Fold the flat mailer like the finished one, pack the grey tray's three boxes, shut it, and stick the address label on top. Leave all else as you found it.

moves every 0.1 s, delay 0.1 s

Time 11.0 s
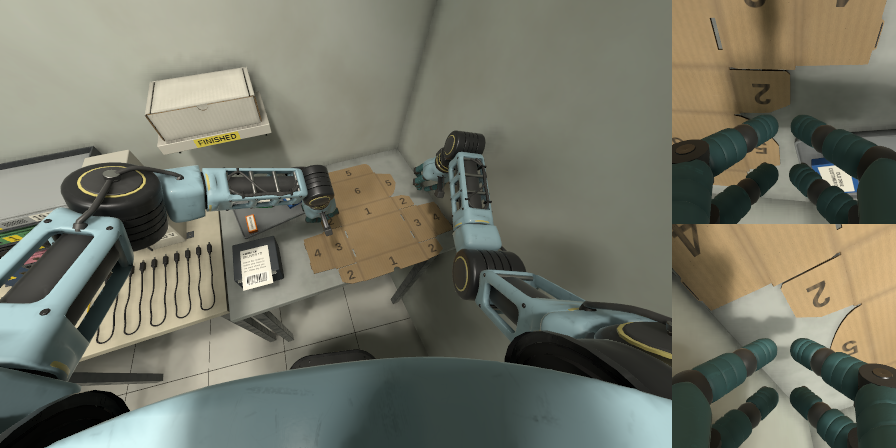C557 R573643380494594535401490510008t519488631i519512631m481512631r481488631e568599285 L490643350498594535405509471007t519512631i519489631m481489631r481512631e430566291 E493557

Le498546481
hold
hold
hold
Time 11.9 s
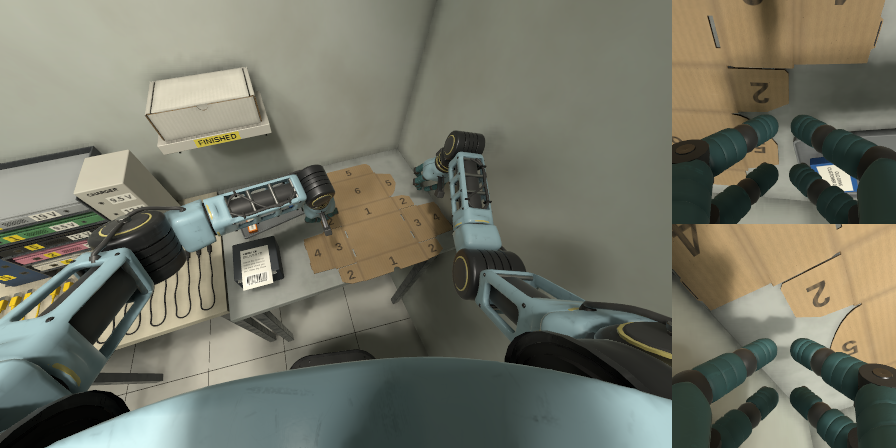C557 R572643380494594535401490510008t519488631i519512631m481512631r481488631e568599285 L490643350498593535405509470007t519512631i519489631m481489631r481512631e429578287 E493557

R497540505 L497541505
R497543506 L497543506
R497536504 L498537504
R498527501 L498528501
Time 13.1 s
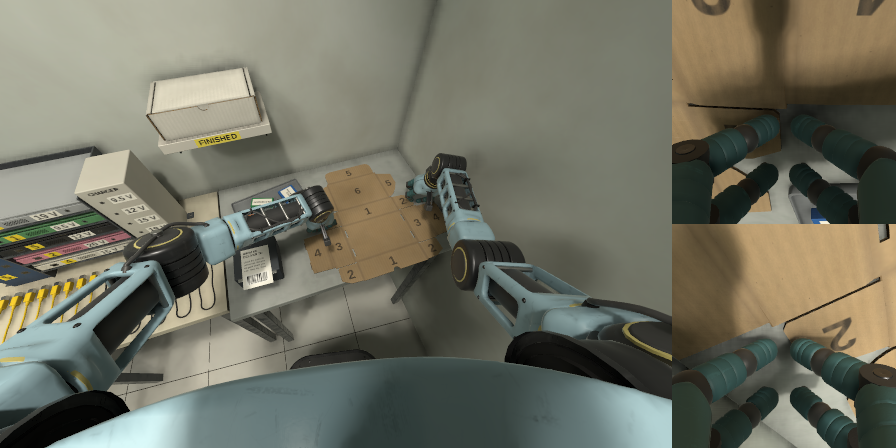C557 R572662383494594535401490510007t519488631i519512631m481512631r481488631e568596289 L489662353499593536405510470006t519512631i519489630m481489631r481512631e437584285 E493557

R499502498t500499500 L499502498i500498502
R499501495 L501502495t500501501i500497502
R497500491 L501501491
R496499484i500501501 L500500484
R494499478 L498500478
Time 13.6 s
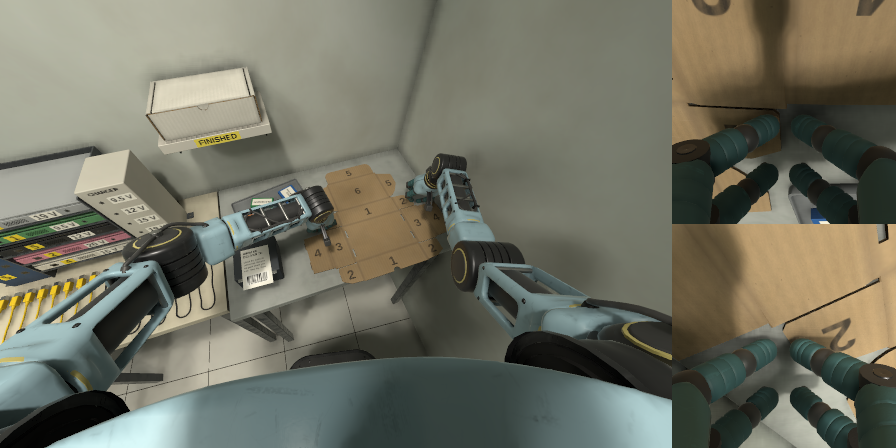C557 R571661382494594535401490510007t518488631i519511631m481512631r481488631e567598286 L489661352499593536405510470007t518512631i519489631m481489631r481512631e435584284 E493557

R492499473 L495500473i500497502
R490499470e493521471 L492501470i500498501
R488499467 L490501467
R488499466t500501500i500502501 L488501467
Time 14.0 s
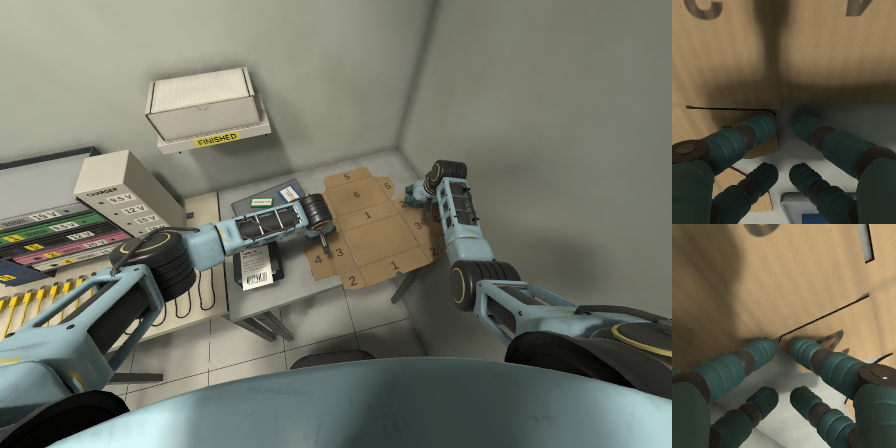C557 R569661374494594535401490510008t518487631i519512631m481512631r481488631e566605277 L488661345499593536405510470010t518513632i519487632m481489631r481512631e429586282 E493557

R489500466i500501500 L488501467t500500499
R490500467 L489501468
R491500469 L492500470i500501500
R493500472t501502500 L494500474i500502499
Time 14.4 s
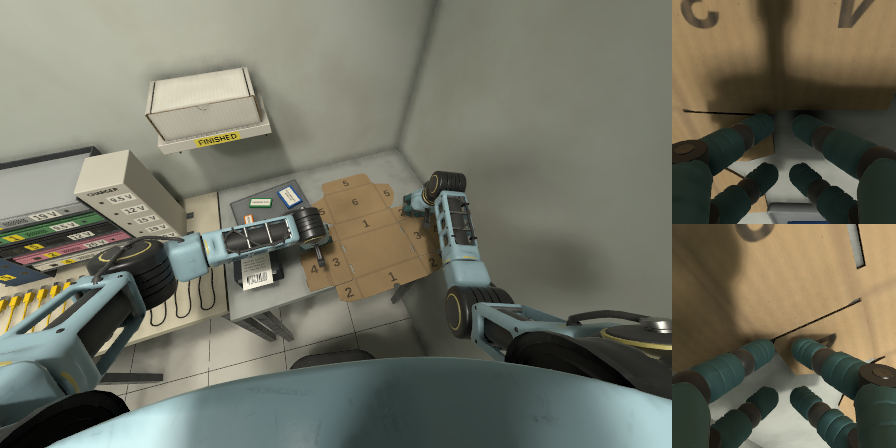C557 R566661365494594535401490510010t518487631i519513631m481512631r481488631e565610268 L485661335498593536405510471010t518512631i519486632m481489631r481512631e422587279 E493557

R496500477500500500500t501502499i500499500 L498500478
R499500482 L500500483
R501500488 L502500488
R501498493 L501498493i500501500
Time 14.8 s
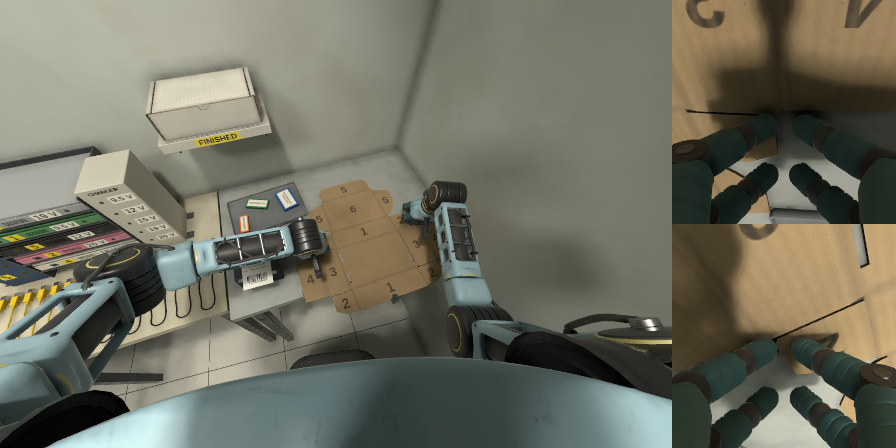C557 R565661358494593535401490510008t519488631i519512631m481512631r481488631e565612262 L484661329498593536405510470008t518512631i519488631m481489631r481512631e419588277 E493557

R502491498 L501491499
R502482502 L503482503
R496472501 L508472505
R490469498 L513469506i500499500
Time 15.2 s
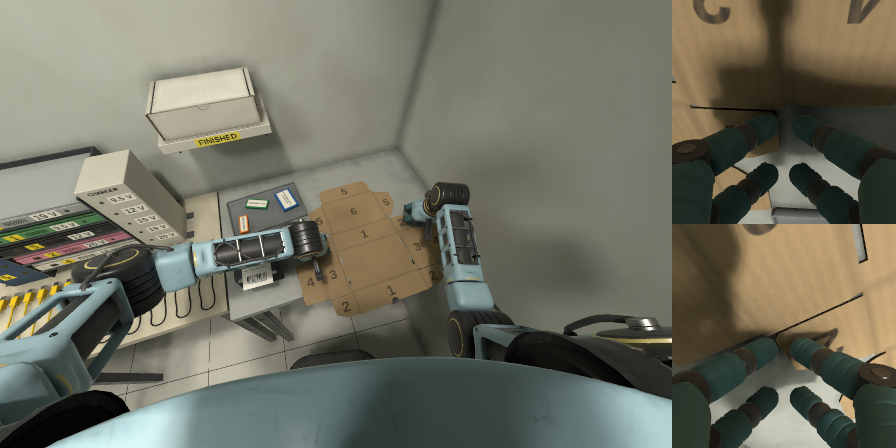C557 R566658358494594535401490510007t519489631i519512631m481512631r481488631e565612262 L485659329498593536405509470008t518512631i519489631m481489631r481512631e419587278 E493557

R489475496t499499501 L512475504e506490510
R492484496 L508484502
L504493500
hold
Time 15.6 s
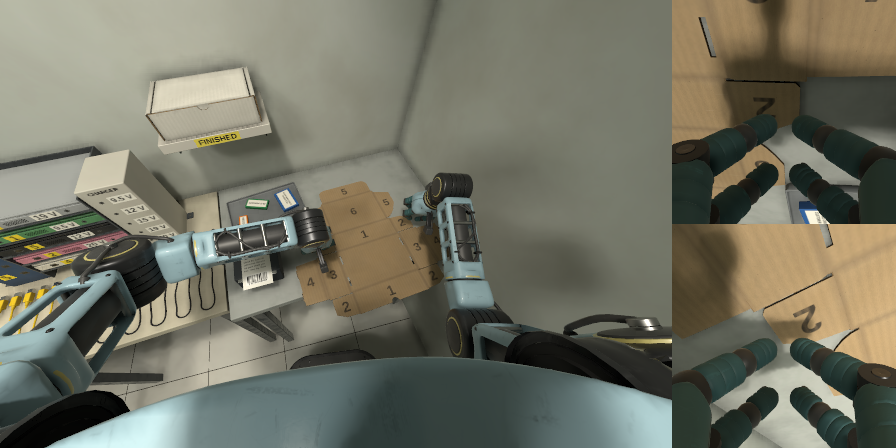C557 R563651357494594535401490510008t518488631i519512631m481512631r481488631e565612262 L488652330498593536405509470009t518512631i519488631m481489631r481512631e421584280 E493557

hold
hold
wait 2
R495502478505496499500t500489500i500511500m500511500r500489500e497507473 L492499508498504487500t500512501i500487500m500487501r500513501
R490504457510491499500t500482500i500518500m500518500r500482500e499511443 L484499517496506474500t500515501i500485500m500484501r500516501
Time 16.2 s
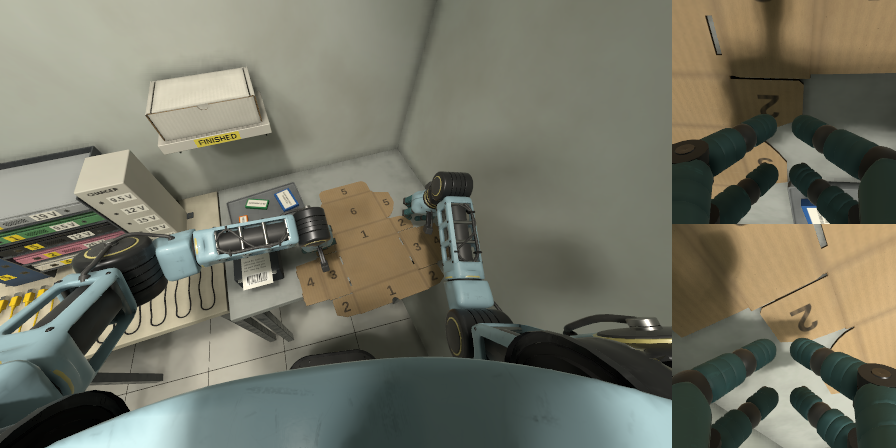C557 R563651356494593535401490510011t518486632i519513631m481513631r481487631e564612261 L488651331500594535405511471012t518514631i519486631m481487631r481513631e420584280 E493557

R486505437514487498500e501511417 L477498526496509463500t500513500m500486500r500514500
R484505428516485498500e505504405 L474495531498509457500
R483505426517484498500e507493401 L474495536503508455500
R483506426517484498500e509482401 L476496541508506457500
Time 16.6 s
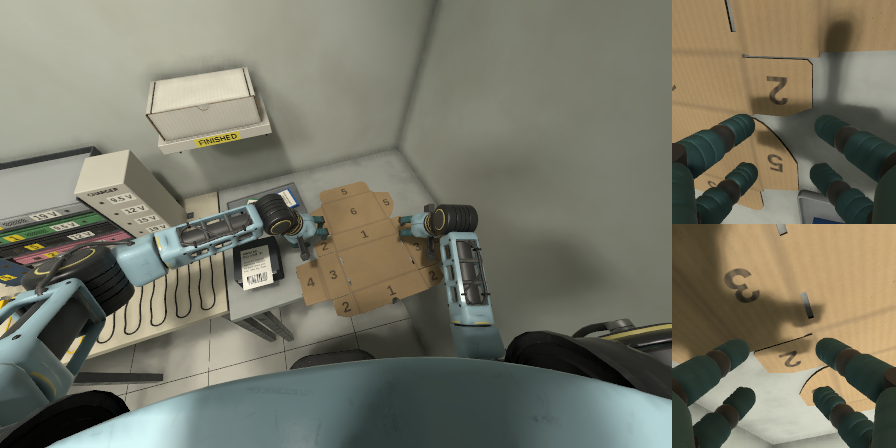C557 R559653337490587548401492494043t518470632i519529631m481529631r481471631e566615235 L483651338540587528414546479038t518527631i519473631m481473631r481527631e407583273 E493557

R484506426517484498500e511470403 L479503544512507464500
R484506426517484499500e515460407 L483511543514509474500
R485505425517484499500 L488512531512508484500
R485505429517485499500 L494509518
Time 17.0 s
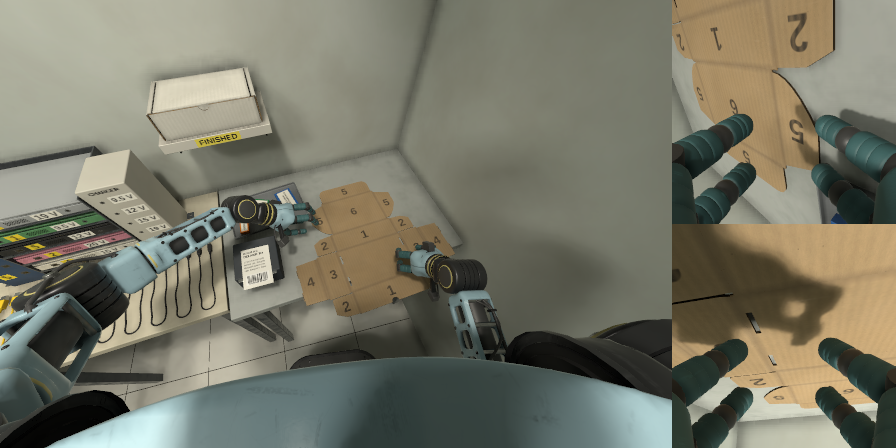C557 R553655313482576562403497475044t518470632i519530631m481530631r481470631e570605207 L478653352569566531432573494038t518527631i519473631m481473631r481527631e409589270 E493557

R489503446513489499500 L498504507505502496500
R493502467
hold
hold
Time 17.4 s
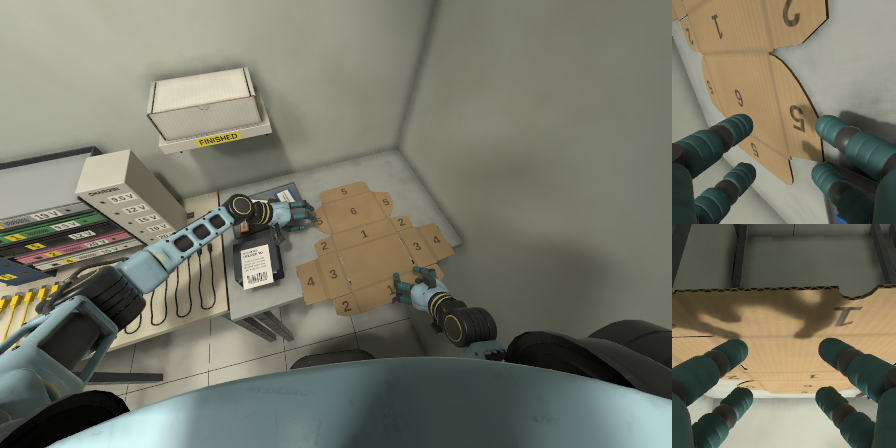C557 R551655304478571567405500468044t518470632i519530631m481530631r481470631e574594195 L478654353570563533434575496038t518527631i519473631m481473631r481527631e411591270 E493557

hold
R500500498
hold
hold
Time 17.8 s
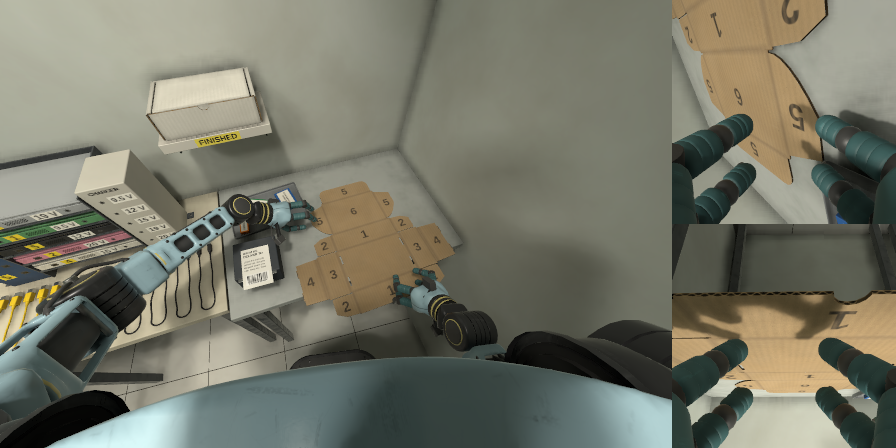C557 R551656303477571567405500468044t518470632i519530631m481530631r481470631e575594194 L478654353570563533434575496038t518527631i519473631m481473631r481527631e411591270 E493557

R501500499
R501501499 L501499499
hold
hold
hold
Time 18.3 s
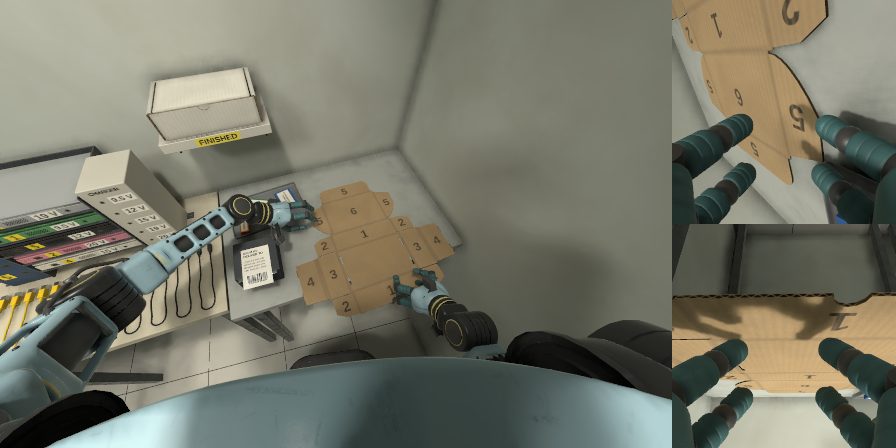C557 R551656303477571567405500468044t518470632i519530631m481530631r481470631e575594194 L478654353570563533434575496038t518527631i519473631m481473631r481527631e411591270 E493557

R501505499 L503500497499502502500
R502510499500499500500 L505500496499503504500
R503515499
R503517499 L504500498
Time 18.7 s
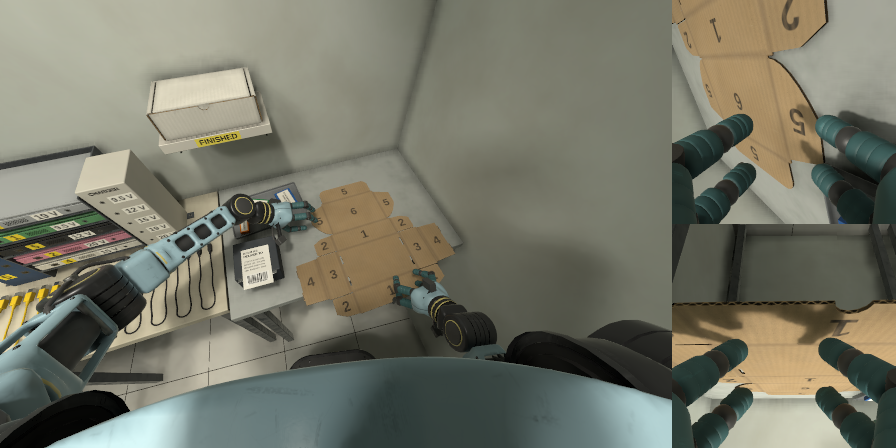C557 R551658303477571567406500467044t518470632i519530631m481530631r481470631e576594195 L479654352569565531432573497038t518527631i519473631m481473631r481527631e411590271 E493557

R503518499 L502500499500501501500
R503517499
R502513499
L501499500
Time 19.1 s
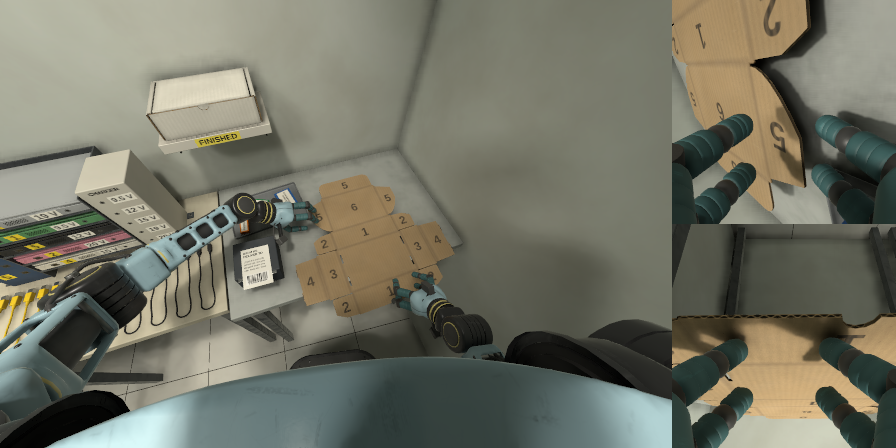C557 R552663303477571567406500467044t518470632i519530631m481530631r481470631e578595196 L480654352569566530431573498038t518527631i519473631m481473631r481527631e412590271 E493557

L506498504501497497500
L512498509502493494500
L517498514503489491500
L520497517504487489500
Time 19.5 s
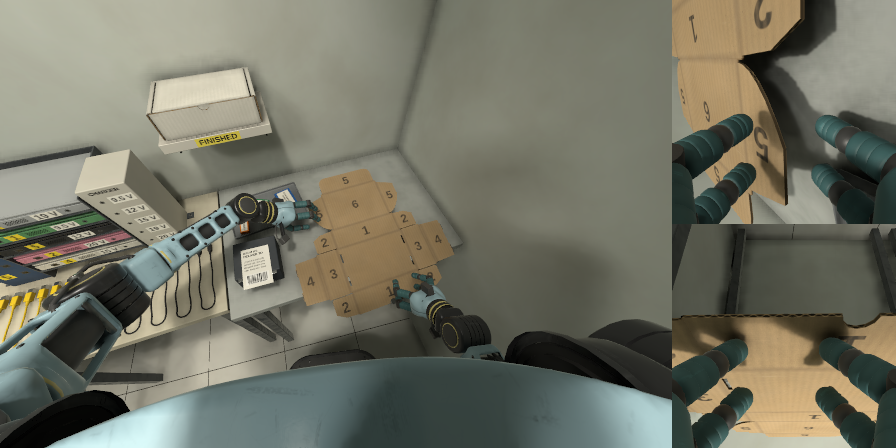C557 R552664303477571567406500467044t518470632i519530631m481530631r481470631e578595197 L482654354570562534435576495038t518527631i519473631m481473631r481527631e414591271 E493557

L520497518504486489500
R500498499 L520498517504487490500
R500491499e498498497 L514498512503490492500
R499483501501499500500i500500499e498497496
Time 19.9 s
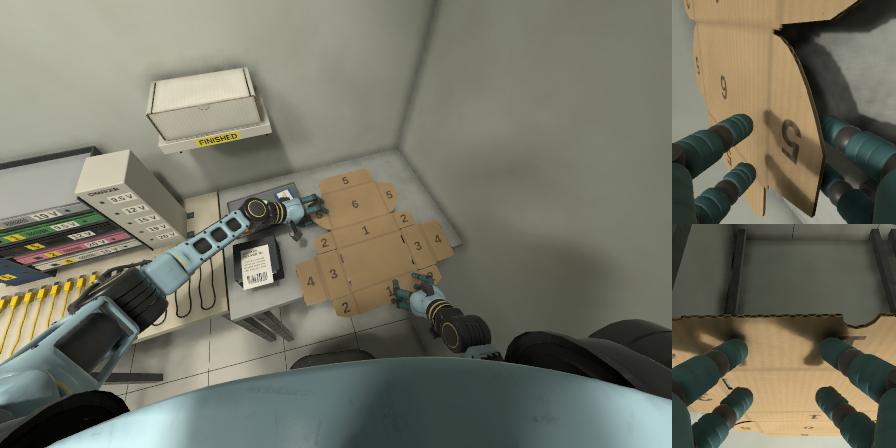C557 R552664303477571567406500467044t518470632i519530631m481530631r481470631e577595196 L488653360571553546444583490038t518527631i519473631m481473631r481527631e419595270 E493557

R495478510504499502500 L503499502
R490477522509500503500
R484482538515500505500
R479488549519500506500i500500501
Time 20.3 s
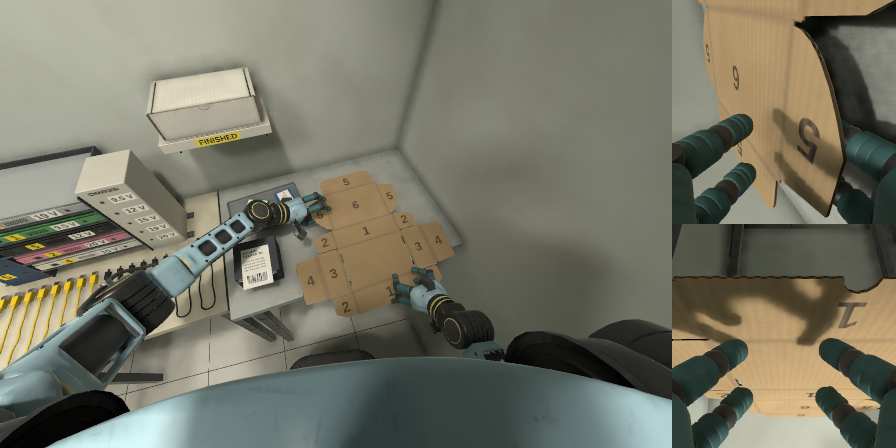C557 R550657308475566571406500466044t518470632i519530630m481530631r481470631e577597198 L489653361571551548446584490038t518527631i519473631m481473631r481527631e420596270 E493557

R480499548518500506500
R483509540514500505500
R489517526509500504500
R494520515505500502500 L500498498502501501500
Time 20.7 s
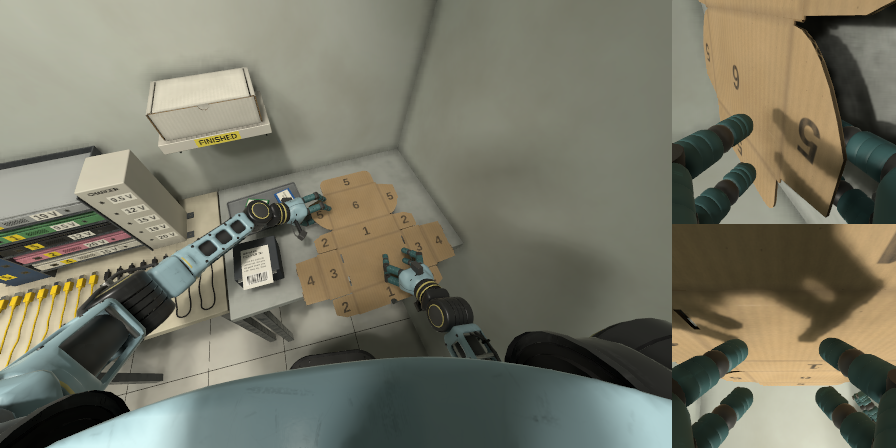C557 R544659322471551581406500466044t518470632i519530631m481530631r481470631e577604207 L489653361571551548446584490039t518527631i519473631m481473631r481527631e420596270 E493557

R497516506 L501493493512505502500
R499513502 L502486488523511503500
L504478482531515505500t500498500
L506472478536518506500
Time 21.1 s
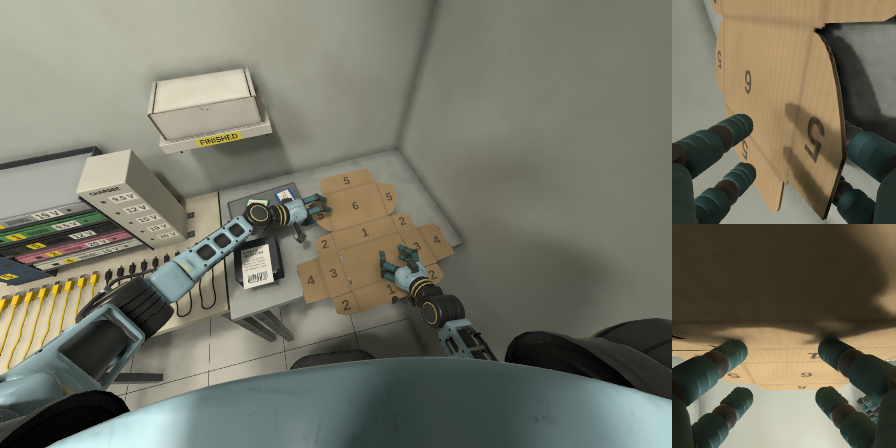C557 R544660324470549582406499467044t518469631i519529630m481530631r481470631e578605211 L490650359574545551444582509040t518529631i519473631m481473631r481527631e419599267 E493557

Rt501501500i500501501 L510468475537520507500
Rt502501499i500502501 L513467473536521508500t500497500e488509476
Rt502502499 L516470473532524513500
L517474473527526518500t500496499r500498500
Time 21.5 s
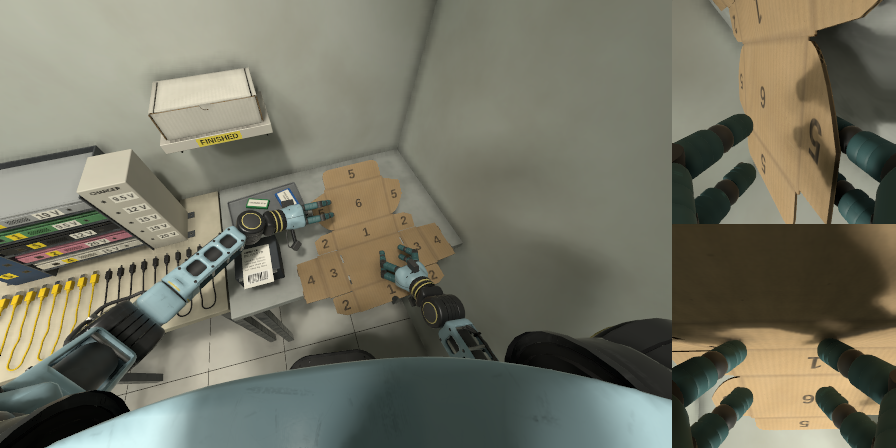C557 R544660324470549582406499466044t518469631i519529630m481530631r481470631e579605211 L493640351581533549443566549040t518529632i519473631m481473631r481528631e415602259 E493557

Ri500503502 L518478473522528523500
Rt502503500 L518481472519528526500
L519484471517527529500
L519486470515525531500t500497500
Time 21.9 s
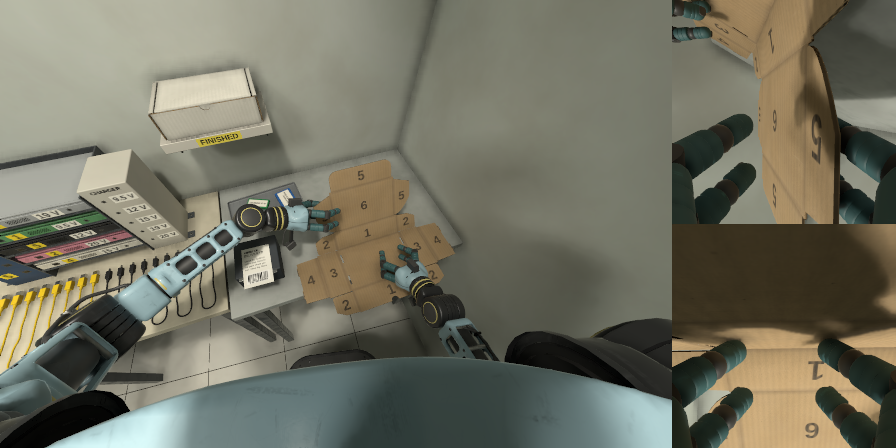C557 R544660324470549582406500466044t518469631i519529630m481530631r481470631e579605211 L499634342583545534448538577038t518527631i519473631m481473631r481527631e409596263 E493557

Rt502503500i500503503 L518488467513522534500
Ri500504503 L516492465512519536500
Rt503503500 L516495462514516536500
Rt502503500 L516499458517514534500
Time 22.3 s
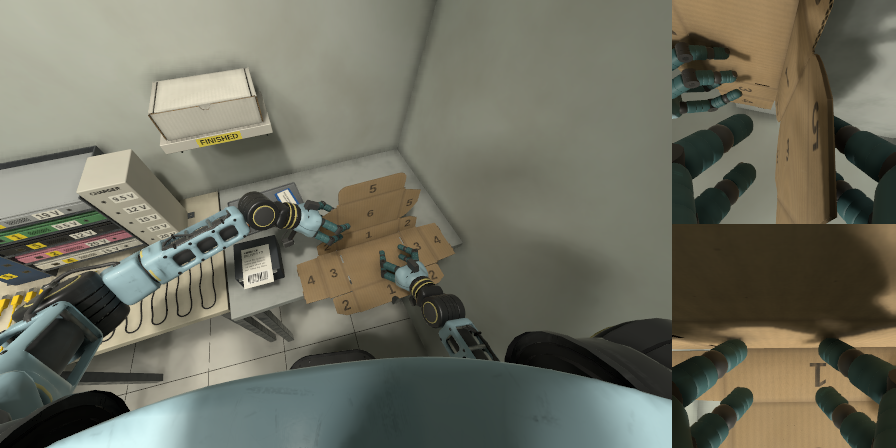C557 R544660324470549582406500466044t519470631i519530631m481530631r481470631e579605211 L504631330569569524459509591038t518527631i519473631m481473631r481527631e407588270 E493557

Rt502503500 L516506452523513529500
L517513446528512523500
L517522443531512519500
Ri500502501 L518529443532512518500r500501500
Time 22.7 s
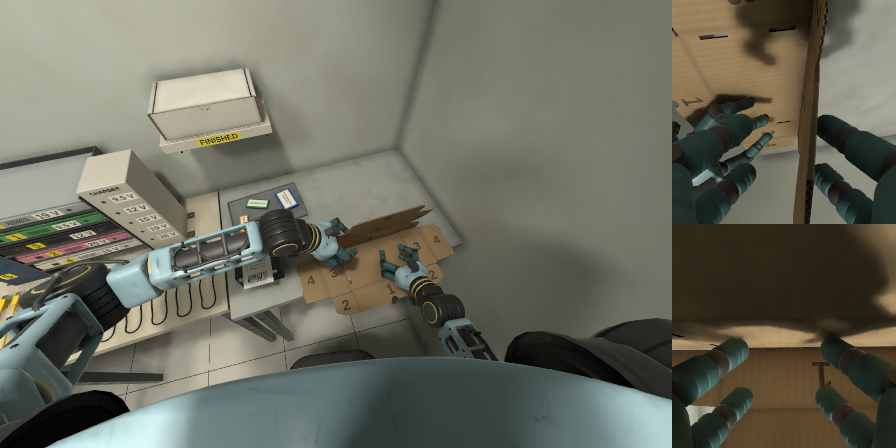C557 R544660324470548582406500466044t519470631i519531632m481530631r481470631e578605211 L508636313550578539475470592038t518527631i519473631m481473631r481527631e408589270 E493557

L517537447532511518500t501498499
L516541453531510518500
L512532466523508514500
L507517482512504508500
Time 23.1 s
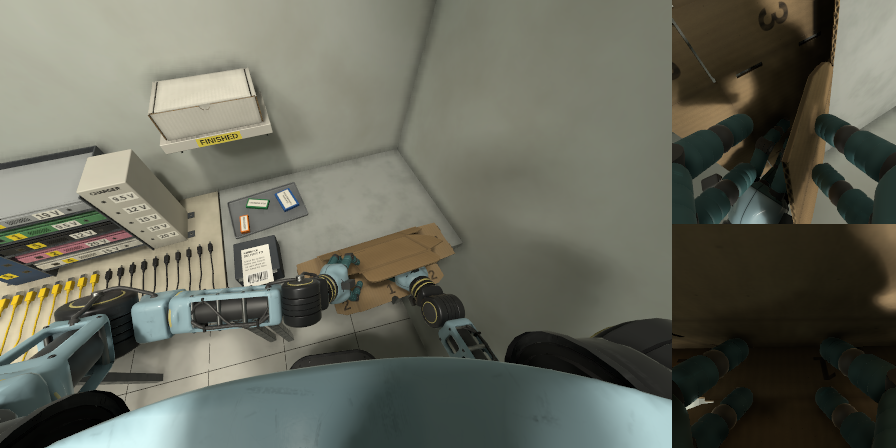C557 R544660324470548582406500466044t519470631i519531632m481530631r481470631e578605211 L512646301542572555491443582037t519526631i519473631m481473631r481527631e414599263 E493557

Rt502502501i500501500 L500495505497500498500
L494477524484496490500t499498500r500499500
L489465540475492485500
L486462549470490482500t499499500
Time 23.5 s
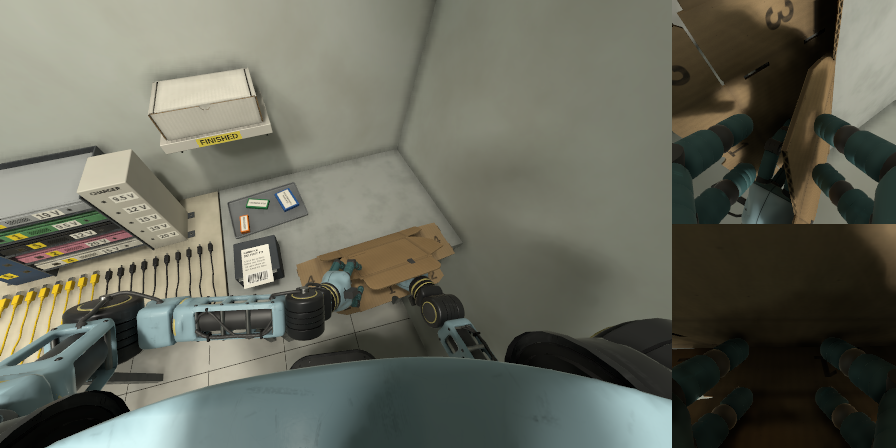C557 R544660324471548583406500467044t519471631i519531632m481530631r481470631e577605211 L511642304545574550486450586037t519525631i519473631m481473631r481527631e412596265 E493557

Rt501502500 L485466556469489482500
L484471559469489482500t500501500
L484478559471489479500
Rt501501500 L484486556473489476500
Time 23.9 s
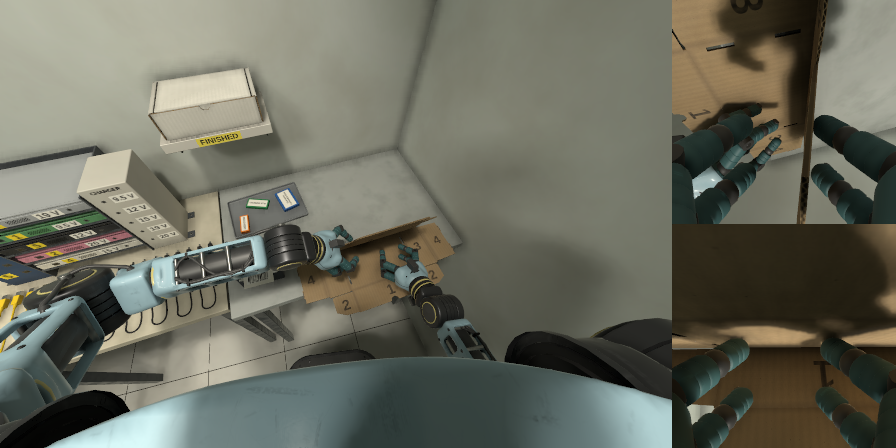C557 R544660324471548583406500467044t519471631i519531631m481530631r481470631e577605211 L507633319554578531470483594037t518526631i519473631m481473631r481527631e408587272 E493557

Ri500499500 L485493550478488472500t500501500
L485496542484488470500
L478490526490490476500
R500510500 L469481510
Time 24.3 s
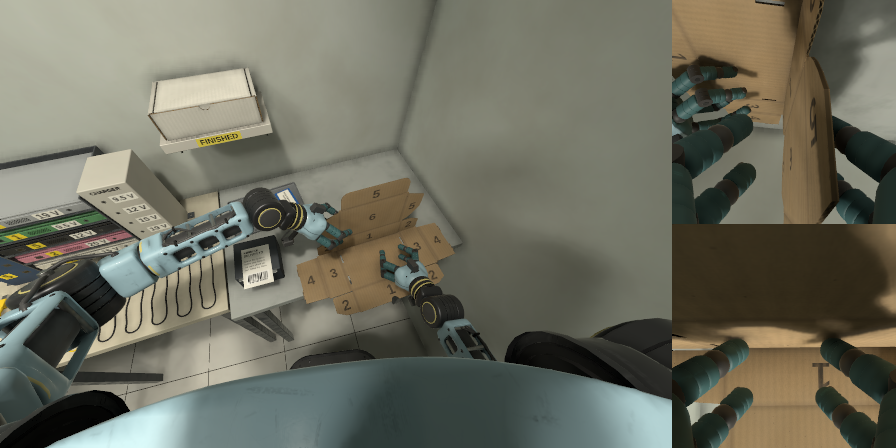C557 R544660324471548583405500467044t519470631i519531631m481530631r481470631e577605210 L501629333573564524458514590038t519527631i519473631m481473631r481527631e405586270 E493557

R500505499 L462472497
R500500498i500499500 L461469491
R500499498 L471476491
Ri500499500
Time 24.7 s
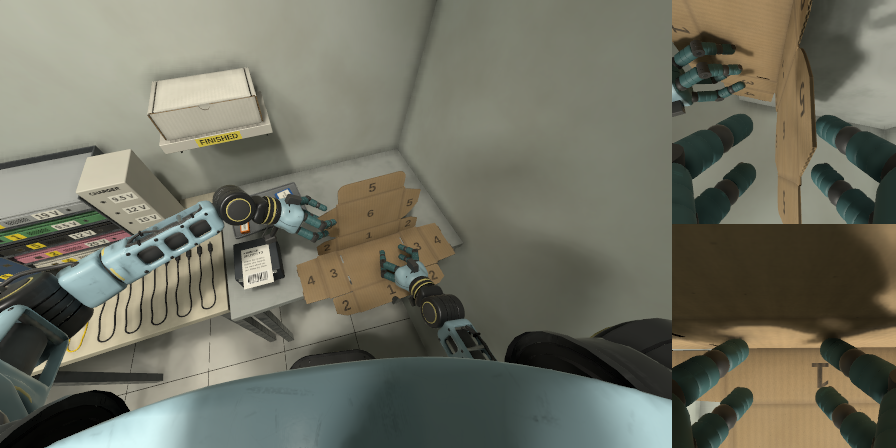C557 R544660323471550582406500467044t519470631i519531631m481530631r481470631e577605209 L491622330575562525457516589038t519527631i519473631m481473631r481527631e396582263 E493557

Ri500499500
hold
hold
hold
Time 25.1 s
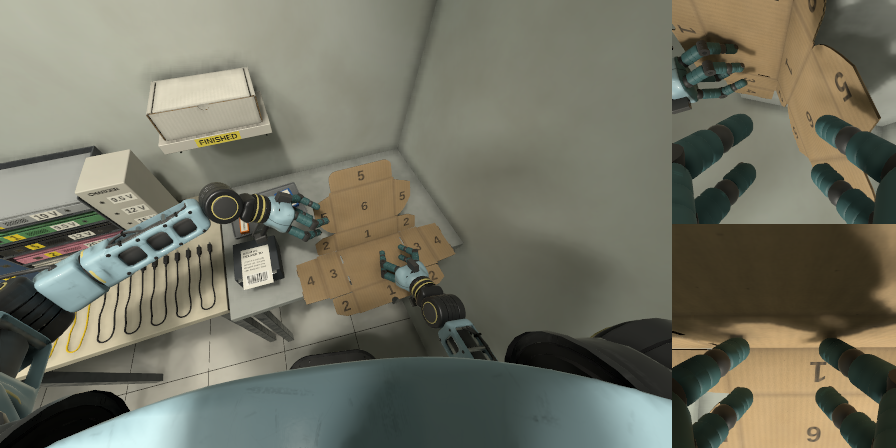C557 R544659323471550582406500466043t519471631i519530631m481530631r481470631e577605209 L489620330575562525457516589038t519527631i519473631m481473631r481527631e394581262 E493557

Rt500500499
hold
Rt500499499
L500501500
hold
Rt499499501
hold
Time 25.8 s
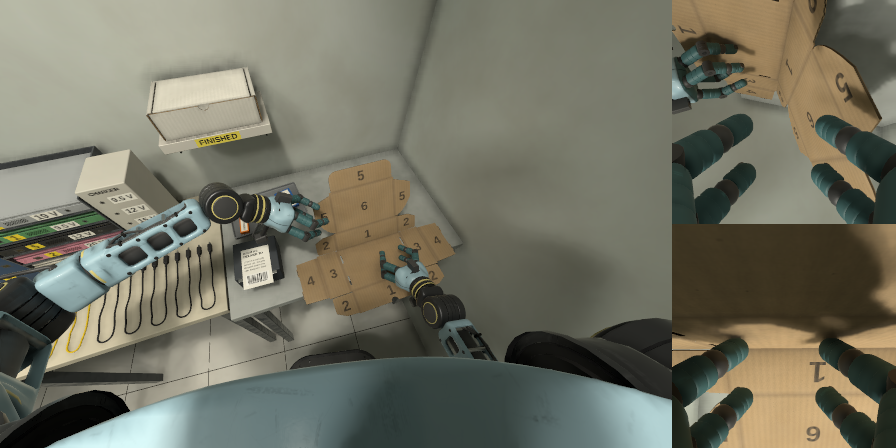C557 R544660323471550582406500466044t519470631i519530631m481530631r481470631e577604209 L489620330575562525457517589038t519527631i519473631m481473631r481527631e394581262 E493557

hold
R506491485498501500500t500512500i500488500m500488500r500512500e499491485 L504506495491488501500t500512500i500488500m500488500r500512500
R513484470496501500500e501481472 L507512490481476502500t500524500i500476500m500476500r500524500
R522486455490503499500t500513500i500488500m500487500r500513500e500472461 L511517486472466502500t500531501i500466500m500466500r500534500
R529493446484505499500t500506500i500494500m500494500r500506500 L512519484468462502500e514515503
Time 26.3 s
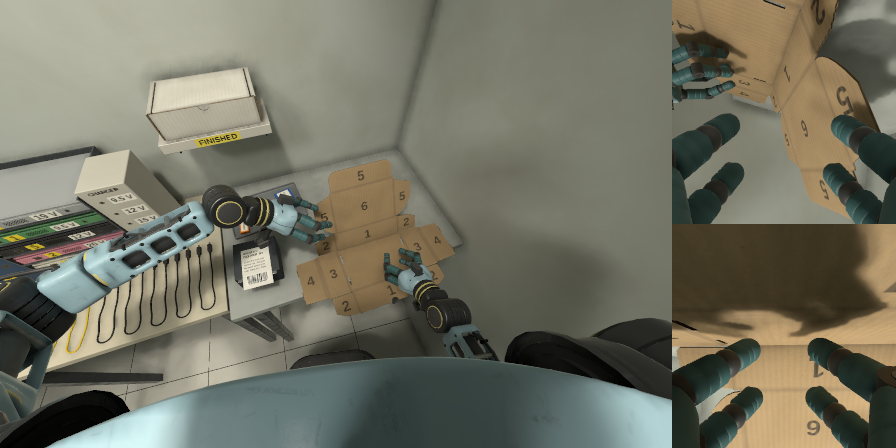C557 R548656314472555579405499468020t519482631i519519631m481518631r481482631e578600202 L491624327568568528439531573088t518553632i519448632m481449632r481551632e395582262 E493557

R533501442480507499500t500508497i500488496m500487496r500513496 L514520485467460502500t500515499r500517499
R535506441478508499500t500505500i500495500m500495500r500505500 L515522487467459504500t500506499
R534512443478508499500t500507497i500489496m500489496r500511496 L519524489467458506500
R532518448480507499500t500515493i500478488m500477488r500523488 L524527491467459508500
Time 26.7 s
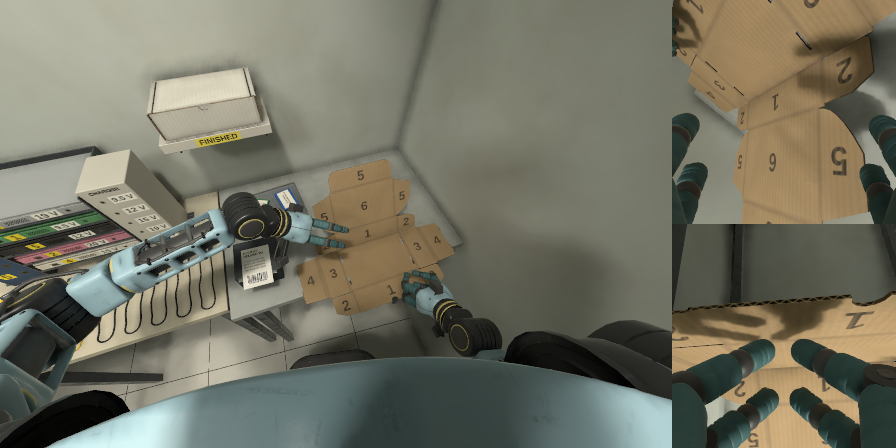C557 R557658299478569569403494475007t519488630i519511630m481511630r481489630e578590192 L495630324555579528418545534108t518562631i519438631m481438631r481562631e402588264 E493557

R524529461485505499500t500503499i500495498m500495498r500505498e502487490 L535531494468461512500
R515539476t500507498i500488495m500487494r500513494e501501501 L545536498470465517500
R506540492t500494503i500507504m500504502r500496502 L554539501473470521500
R500535503t500497501i500503502m500502501r500498501 L555541504476475524500
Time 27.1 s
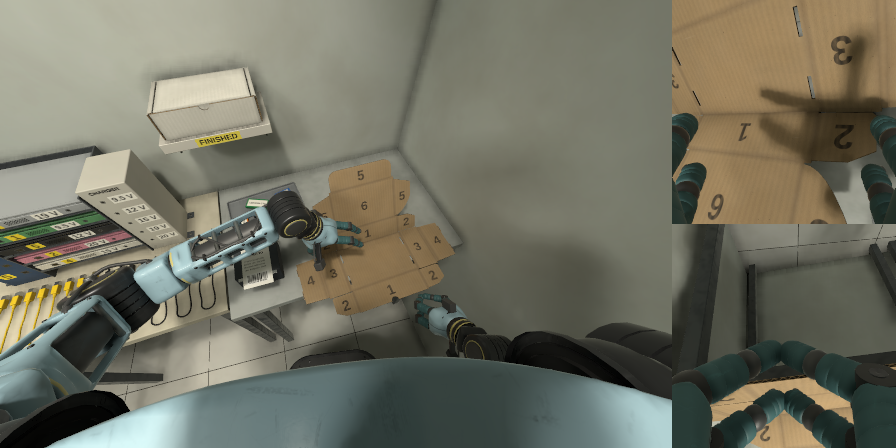C557 R563668290481578560402492480000t519492629i519505628m481506628r481494628e579588190 L506641323533593517408536486109t518562631i519438631m481438631r481562631e423593274 E493557

R498523506t500495503i500507504m500507503r500493503 L547546505481482525500
R498513504499500500500t500498501i500505502 L534549505486489525500
Rt500499501 L520546504491495520500
Rm500501500r500499500 L510540502495498514500
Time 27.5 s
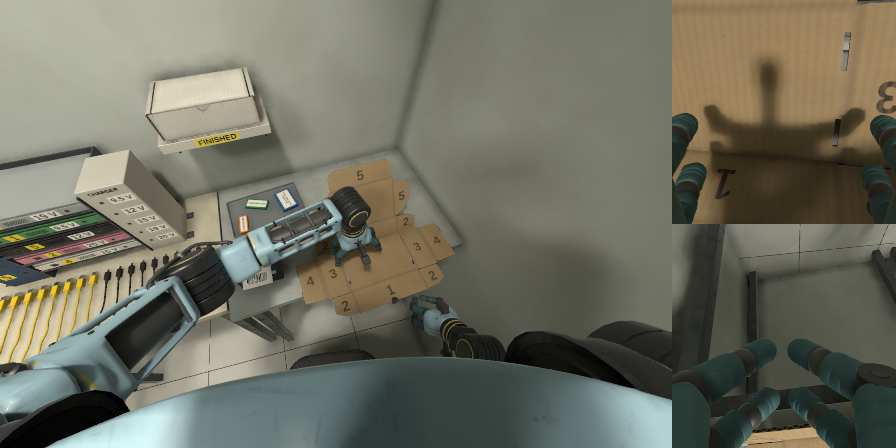C557 R562674291481578559402492480007t519488631i519511631m481512631r481488631e577591193 L517656324507600502406507467109t518562631i519438631m481438631r481562631e451590280 E493557

L503533501
L500527500500500504500
L499519500
hold
